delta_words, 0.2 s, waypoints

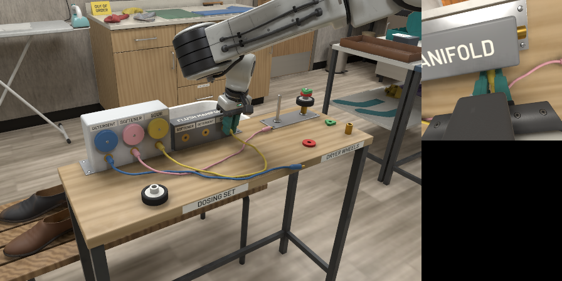R 64 495 1013, -11 98 18, 85 0 52, 14. Camera 1342, 0 47 88, 100 -1 0

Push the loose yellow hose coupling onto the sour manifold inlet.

R left 4 up 1 away 6 tipaway 0 close 14
